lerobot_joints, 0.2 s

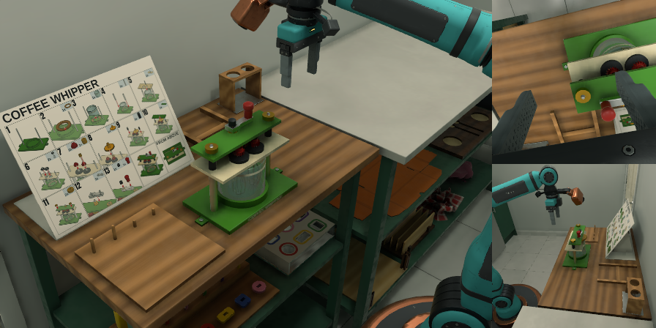R joints -30 -11 87 0 104 18, 458 226 325, 0 0 -100, -20 98 0, 80. Base. Camera -349 951 847, 66 -48 -58, -58 -81 0
{"j1.pos": -29.6, "j2.pos": -10.8, "j3.pos": 86.6, "j4.pos": -0.1, "j5.pos": 103.8, "j6.pos": 17.9, "grip.pos": 73, "forward.pos": 0.0, "left.pos": 0.0, "turn_left.pos": 0.0}

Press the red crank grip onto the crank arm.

{"done": true}
